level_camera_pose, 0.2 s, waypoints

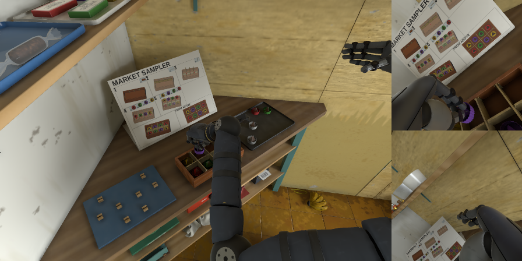R 409 275 526, -97 19 13, 13 0 99, 96, tips 15 -12 123, 21 106 124, 4 106 125, -13 107 122, -28 104 102. L -6 603 521, -15 99 3, 60 11 -79, 0, tips 15 -41 124, 24 -52 126, 6 -53 125, -10 -41 61, -22 -40 55. Camera 693, -2 71 71, 100 3 0
R602569382403519513513500599096t500500500i500500500m500500500r500500500l500500500 L499651380485599503560511421000t500500500i500500500m500500500r500500500l500500500

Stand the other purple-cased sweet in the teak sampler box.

L499653380485599505559513421000t500496498i499503499m500502499r500500501
